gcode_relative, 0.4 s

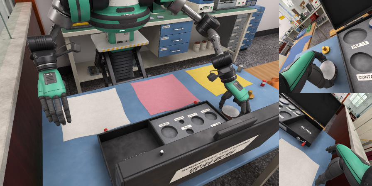R 409 -346 129, 0 1 -100, 100 0 0, 96, tips 15 -12 123, 21 106 124, 4 106 125, -13 107 122, -28 104 102. L 574 284 22, 1 0 -100, -94 -34 -1, 63, tips 15 -4 125, 24 -83 125, 6 -83 125, -9 -40 58, -21 -40 53. Base. Camera 925 -301 546, -72 33 -61, 41 91 1

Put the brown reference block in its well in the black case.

T2 G91 G1 X1.3 Y-3.5 Z40.5 A0.1 B0.2 C2.3 S48.5
T2 M100 (ring) -0.9 -0.7 -0.3
